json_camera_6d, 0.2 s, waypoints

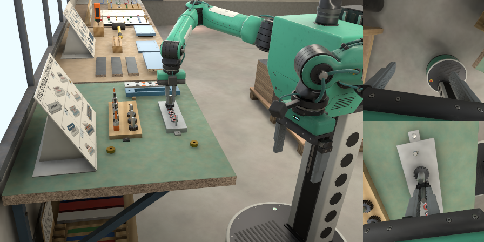R -45 -91 1500, -3 89 46, 98 -5 17, 13. L 244 84 771, -3 89 46, -42 -43 80, 110. Base. Camera 675, 4 -89 -46
{"right": {"position": [-0.045, -0.091, 1.500], "rotation": [-0.179, -0.460, 0.870, 0.983, -0.054, 0.174], "gripper": 0.013}, "left": {"position": [0.244, 0.084, 0.771], "rotation": [-0.908, 0.163, -0.386, -0.418, -0.428, 0.802], "gripper": 0.110}, "base": [0.000, 0.000, 0.000]}

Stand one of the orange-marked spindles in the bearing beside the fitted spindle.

{"right": {"position": [-0.045, -0.079, 1.506], "rotation": [-0.179, -0.460, 0.870, 0.983, -0.053, 0.175], "gripper": 0.000}, "left": {"position": [0.244, 0.084, 0.771], "rotation": [-0.908, 0.162, -0.387, -0.418, -0.428, 0.802], "gripper": 0.110}, "base": [0.000, 0.000, 0.000]}
